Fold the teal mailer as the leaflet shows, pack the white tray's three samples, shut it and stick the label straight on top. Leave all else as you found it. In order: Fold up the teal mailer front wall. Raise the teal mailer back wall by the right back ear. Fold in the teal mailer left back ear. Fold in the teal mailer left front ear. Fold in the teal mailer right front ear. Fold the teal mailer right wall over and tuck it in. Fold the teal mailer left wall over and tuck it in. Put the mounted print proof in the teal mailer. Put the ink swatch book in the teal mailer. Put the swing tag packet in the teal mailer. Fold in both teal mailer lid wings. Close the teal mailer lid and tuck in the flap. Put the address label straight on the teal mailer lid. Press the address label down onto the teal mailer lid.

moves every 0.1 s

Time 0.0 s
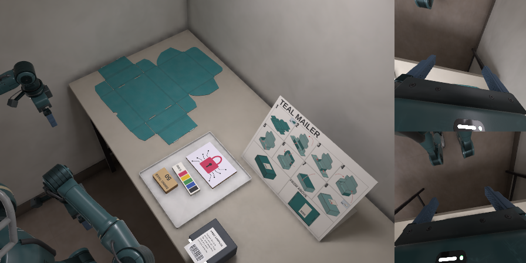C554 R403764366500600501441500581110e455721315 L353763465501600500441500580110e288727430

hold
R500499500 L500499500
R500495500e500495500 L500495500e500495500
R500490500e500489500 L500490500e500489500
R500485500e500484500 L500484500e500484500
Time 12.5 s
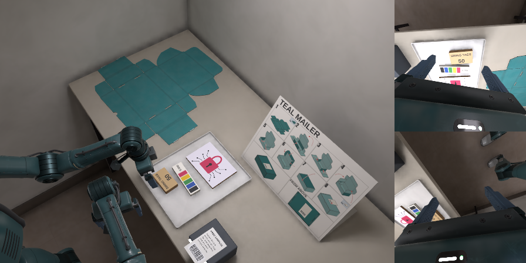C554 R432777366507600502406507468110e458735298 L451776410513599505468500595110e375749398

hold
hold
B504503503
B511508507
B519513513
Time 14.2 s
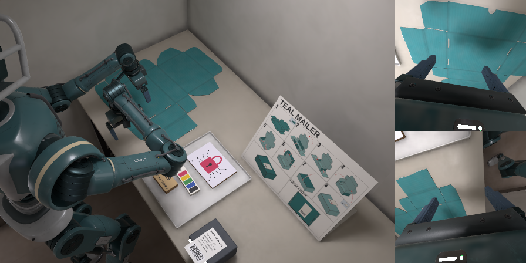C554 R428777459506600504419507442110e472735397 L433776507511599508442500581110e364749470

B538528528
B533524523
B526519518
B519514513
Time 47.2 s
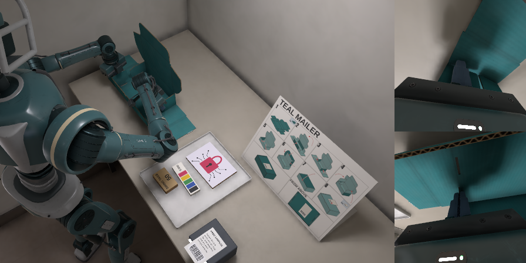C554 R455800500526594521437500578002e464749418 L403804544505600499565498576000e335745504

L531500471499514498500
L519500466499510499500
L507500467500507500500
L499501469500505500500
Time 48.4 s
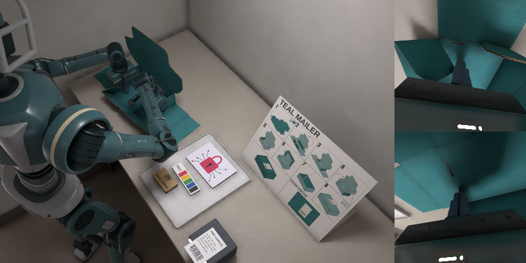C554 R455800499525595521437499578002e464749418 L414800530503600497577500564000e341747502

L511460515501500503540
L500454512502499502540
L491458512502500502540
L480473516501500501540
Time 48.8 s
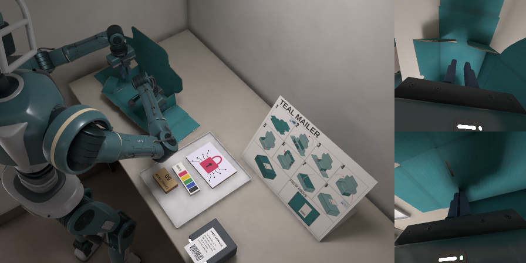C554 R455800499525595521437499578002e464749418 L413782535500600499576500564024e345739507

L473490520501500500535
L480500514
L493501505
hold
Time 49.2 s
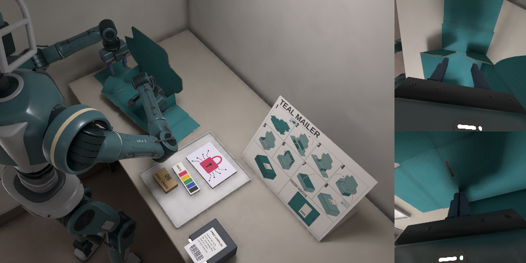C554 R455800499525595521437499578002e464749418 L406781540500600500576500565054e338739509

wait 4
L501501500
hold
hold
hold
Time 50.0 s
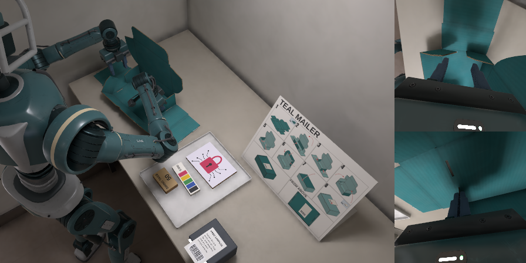C554 R455800499525595521437499578002e464749418 L406781539500600500576500565054e339739509

L491501491
L481502481501499499500
L476503476502499498500
L478503478502499498500
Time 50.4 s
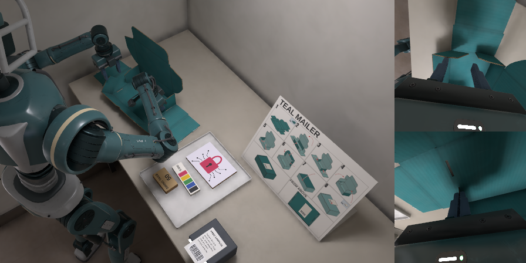C554 R455800499525595521437499578002e464749418 L400781533502600502576497565054e330743507

L486509486
L496514496
L504512504
L509506508
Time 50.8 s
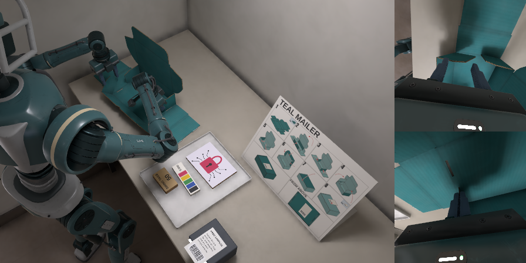C554 R455800499525595521437499578002e464749418 L397786531502600503575496566054e326745505

L511502511
L512501512
L513502514
L514503515
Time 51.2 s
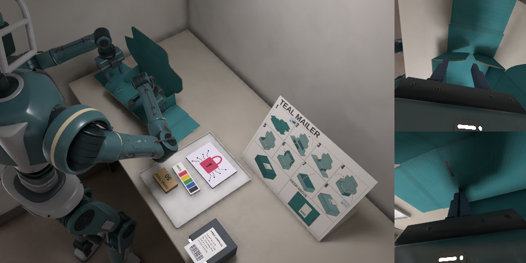C554 R455800499525595521437499578002e464749418 L402786536502600502575497566054e331743507

L515504516
L515505516
L514507514
L511509510
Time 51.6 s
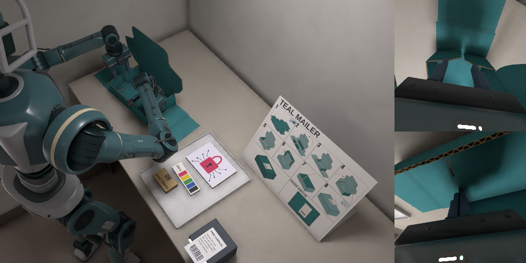C554 R455800499525595521437499578002e464749418 L408788542502600502576497565054e339740508

L506510506
L502511502
L500511500
hold
hold
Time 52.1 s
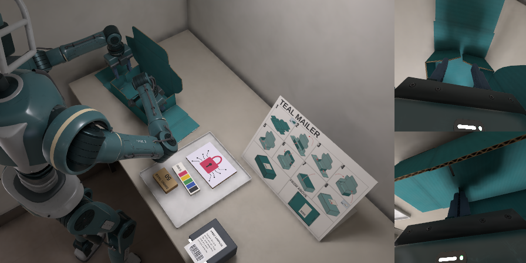C554 R455800499525595521437499578002e464749418 L409789542501600502576498565055e342739508

R497501503499496501540
R495499507499493501540
R489502513499494500540
R486506518499497500540
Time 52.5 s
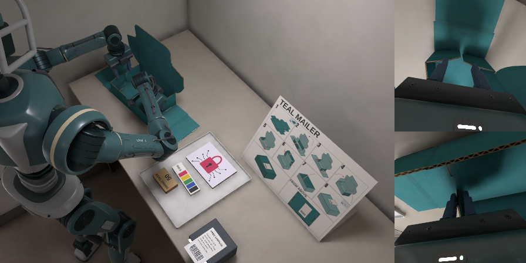C554 R454800501523595522433500574016e463748420 L409789543501600502576498565055e342739508

R484508523501499499539
R487507526503500498500
R491505526504500499500
R496503526505499500500
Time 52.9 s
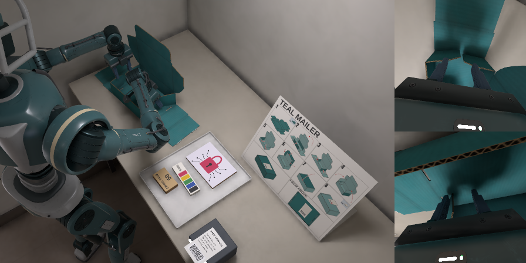C554 R447803511525594525432499573057e456748427 L409789543501600502576498565055e342739508

R501501525506499500500
R505500523506499500500
R507500519505499500500
R504499513503500502500
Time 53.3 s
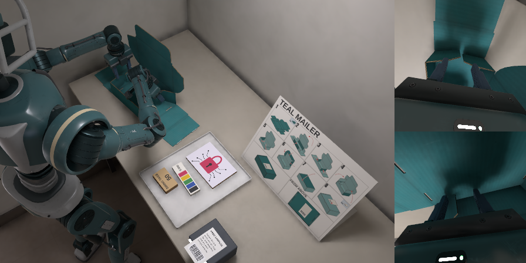C554 R449803520524592532431493572060e453746431 L409789543501600502576498565055e342739508

R489494498497499509500
R474486482490498516500e506498498
R474474471487498516500e511497495
R482464465488499512500
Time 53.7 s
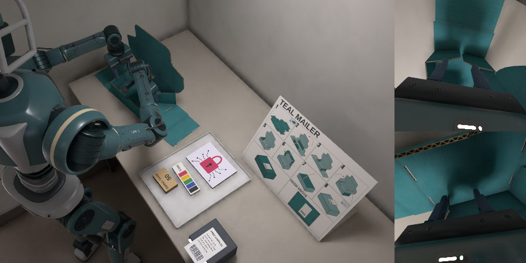C554 R441796515508597523431488572060e455745431 L409789543501600502576498565055e342739508

R491466455490499507500
R498475445492500504500
R503483439493500503500
R506488437494500502500
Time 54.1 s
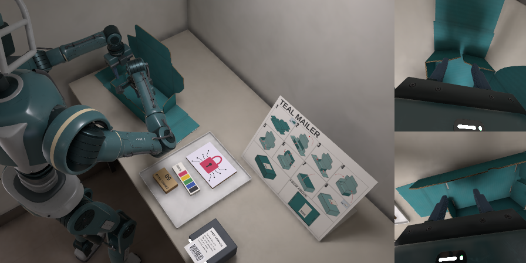C554 R439784493500599513432491572060e464748419 L409789543501600502576498565055e342739508

R510500438495500501500
R512512441496500501500
R515524448496500500500e516503449
R515533458497500500500
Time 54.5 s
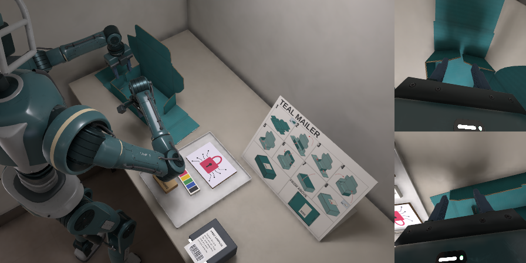C554 R444787469500600508432494573060e471751399 L409789543501600502576498565055e342739508

R514540474497500500500
R514542491
R521531508
R528517522499500499500
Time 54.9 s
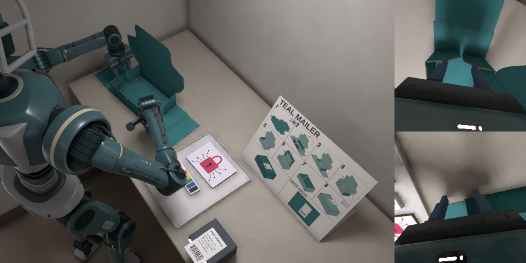C554 R451802463500600505431496573060e472752390 L409789543501600502576498565055e342739508

R526506535
R516502541
R502500544
R489499543
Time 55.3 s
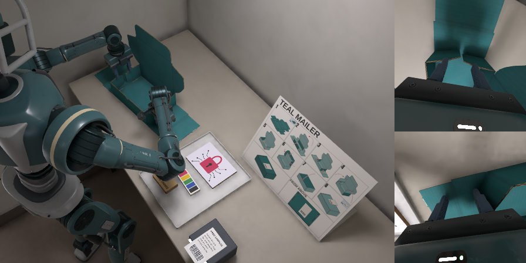C554 R457804479500600505431497573060e469751404 L409789543501600502576498565055e342739508

R476500536
R466500528
R466500516
R472500506e490502509
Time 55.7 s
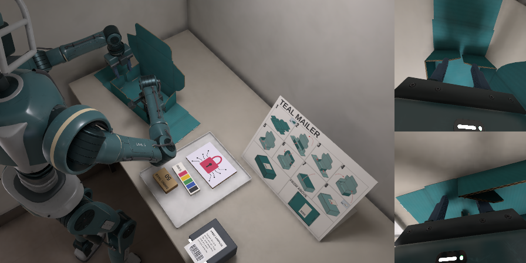C554 R446804490500600505432497573060e462751416 L409789543502600503576497565054e341739508

R483501501
hold
R499502500500500500500
hold
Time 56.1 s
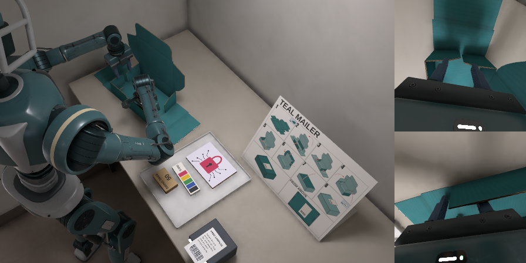C554 R442804491500600506432496573060e461751417 L409789543502600503576496565054e341739508

R501499501499500500460
R509489509498500501460
R517475517497499501460
R517460516497499501460
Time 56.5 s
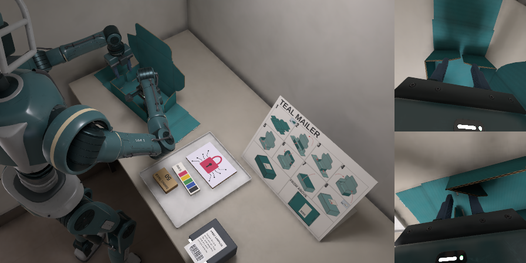C554 R445799494499600503432497573036e461749420 L409789543502600503576496565054e341739508

R516453507498500499464
R525461491499500499500
R537476476
R546491465500500501500
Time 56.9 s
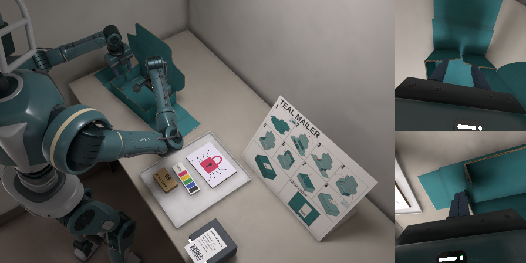C554 R458782489500600502431499573000e469743419 L409789543502600503576496565054e341739508

R548501461501500502500
R545514462e524497454
R542526464499499501500
R536537468499497500500
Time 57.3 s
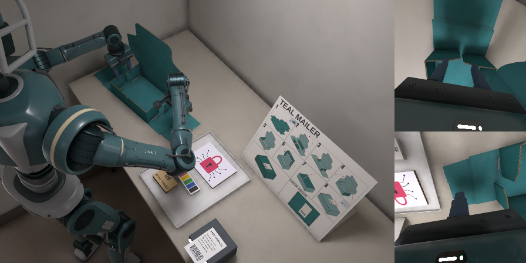C554 R474787475499600502431498572000e478743401 L409789543502600503576496565054e341739508

R530543473499497499500
R522540480499498498500
R516534487498499499500
R507526495499499499500
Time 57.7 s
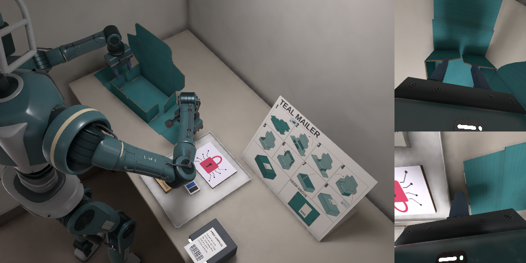C554 R484803465500600500428500570000e479744392 L409789543502600503576496565054e341739508

R502520500
R499512502
hold
hold
R501503507500499501500
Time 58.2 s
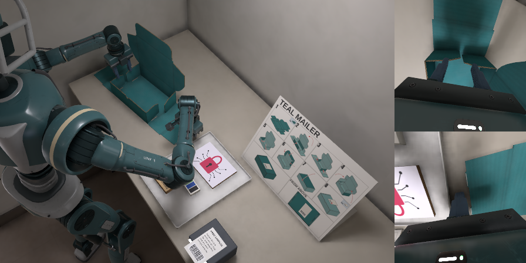C554 R485807465501600501428501569000e478745392 L409789543502600503576496565054e341739507

R502501512500498501500
R499501514
R496501511
R495501507500500500500
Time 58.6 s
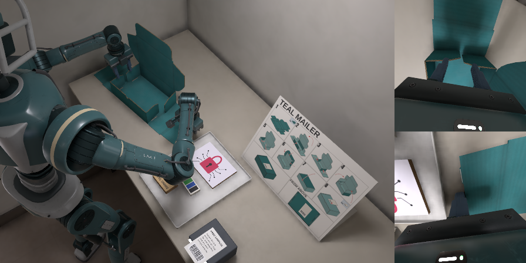C554 R484807469501600500427500568000e477745395 L409789543502600503576496565054e341739508

R497501505
hold
hold
R497500504503500499500
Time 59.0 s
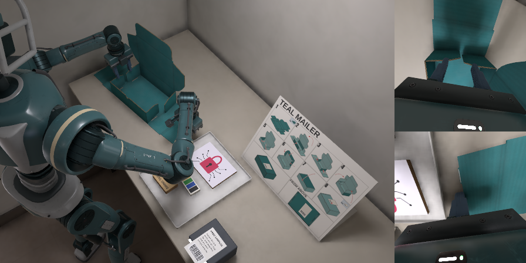C554 R484807469501600500427501568000e477745396 L409789543502600503576496565054e341739508

R497499504505500496500
R497499504509500494500
R497499504513500494500
R496499504515503501500
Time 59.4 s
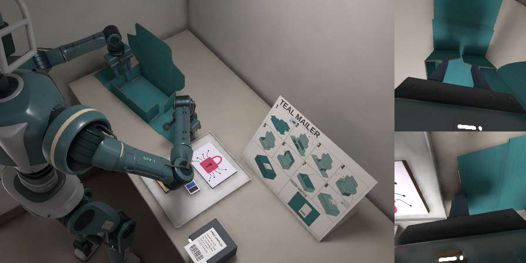C554 R484806469510599511427500569000e477746390 L409789543502600503576496565054e341739508

R495499504515507510500
R494499505517505517500
R494497505520502519500
R494494505520500519500
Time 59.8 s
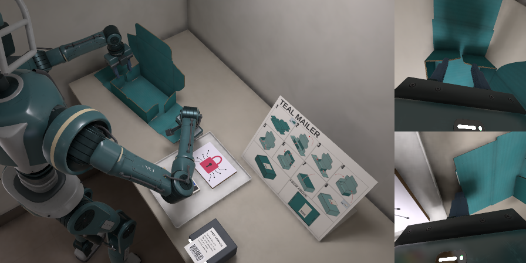C554 R484806469493594534434470569000e477746378 L409789543502600503576496565054e341739508

R494490507516499517500
R491484511504495516500
R486477516494490515500
R480472521494491510500
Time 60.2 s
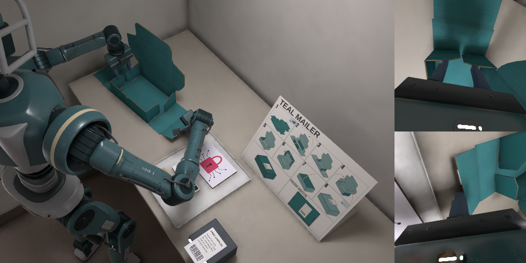C554 R482801471474587541440452563000e478745380 L409789543502600503576496565054e341739508

R478474521497496505500e505496522
R485484514
hold
R498500502500500500500
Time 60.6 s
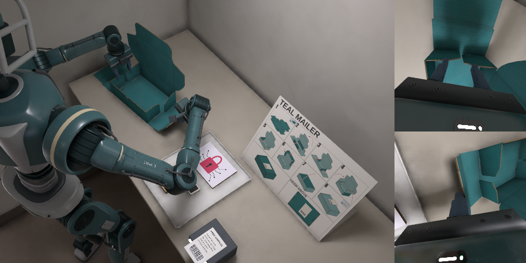C554 R476792477466587536439450562000e479744386 L409789543502600503576496565054e341740508

hold
hold
R493493510500500500540
R485487519500500501540
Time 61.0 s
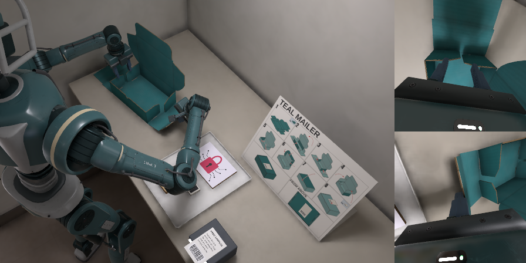C554 R475791478466587536439450562000e479744386 L409789543502600503576496565054e341740508

R480485526502500503540
R477490528505500505540
R479497526507500507540
R484501523507500507540
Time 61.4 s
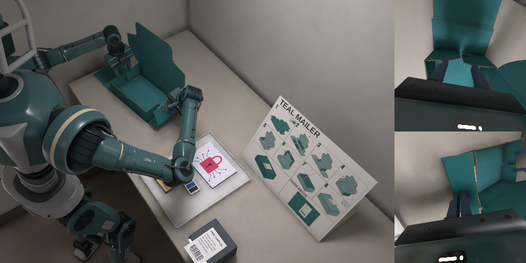C554 R466787488461582541442443559010e477746393 L409789543503600503575496565054e341740508

R487503519506500505540
R488503518504500504539
R491502515
R493501513
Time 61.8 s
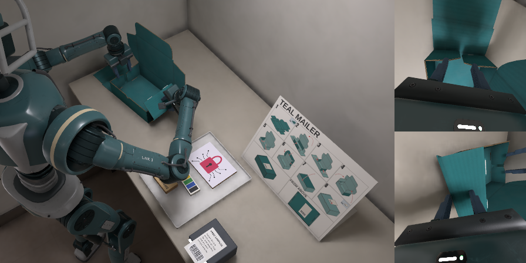C554 R461787495455577546446436555046e474749398 L409789543503600503575496566054e341740508

R493502511501502498500
R492502510502503497500
R492504510504504496500
R492508510504505495500
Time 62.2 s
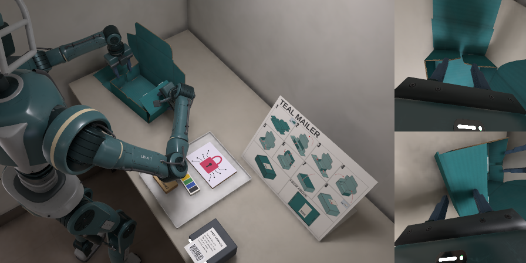C554 R458788499460577550446436555058e472750399 L409789543502600503575496566054e341740508

R491513510502507492500
R491515509499507488500
R493516507495506482500
R496515505491506478500
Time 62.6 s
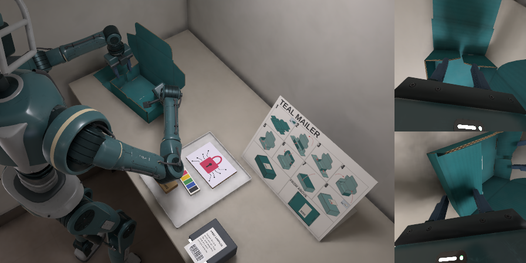C554 R455791503479581554441445559058e469752400 L409789543502600503575496565054e341740508

R496518504488505475500
R497515505487504474500
R501508501487503475500
R504504499489502478500
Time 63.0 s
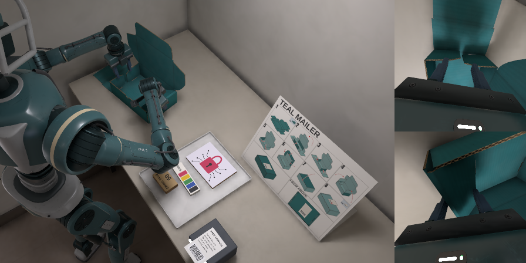C554 R453796504512591541432477570058e465752410 L409789543502600503576496565054e341740508

R504503498493501486500
hold
R503503499
hold
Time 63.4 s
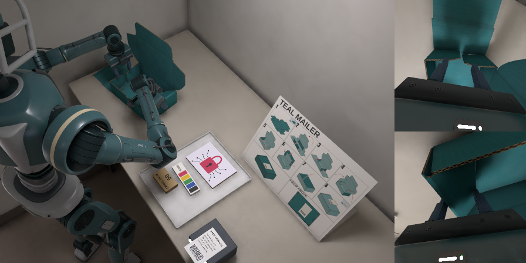C554 R453796504523590536431489571058e463752414 L409789543502600503576496565054e341740508

R503503500499500499460 L498510499499499500500
R505505499501500495460 L499506500498495501500
R507508498503500491460 L500502501497492503500
R509509496504500490460 L501501501497494503500
